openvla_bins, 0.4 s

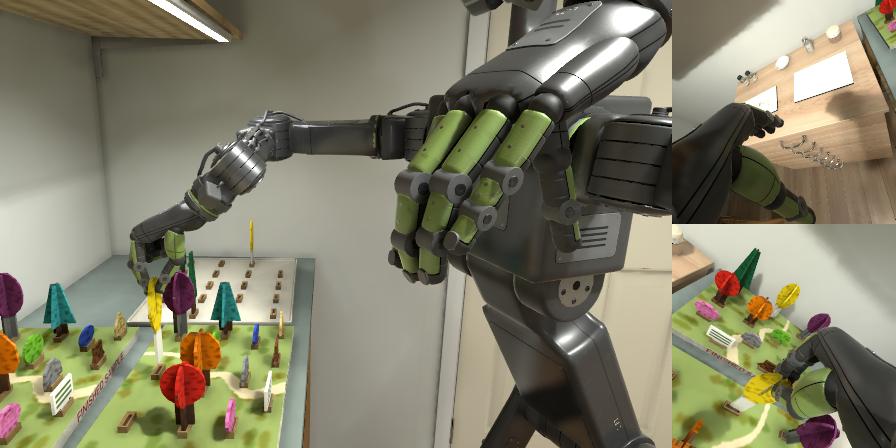R -277 93 741, -16 96 22, -99 -14 -7, 0, tips 14 40 123, 23 52 126, 6 52 125, -10 43 56, -22 42 51. L 95 11 293, -2 97 24, 93 -7 36, 96, tips 15 12 123, 21 -106 124, 4 -106 125, -13 -107 122, -28 -104 102. Base. Camera 1282, 2 -97 -24

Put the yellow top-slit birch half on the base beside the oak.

128 137 130 127 128 130 1 128 128 128 128 128 128 128 128 128 128 128 128 128 128 128 128 128 128 128 128 128 255 128 128 128 128 128 128 128 128 128 128 128 128 128 128 128 128 128 128
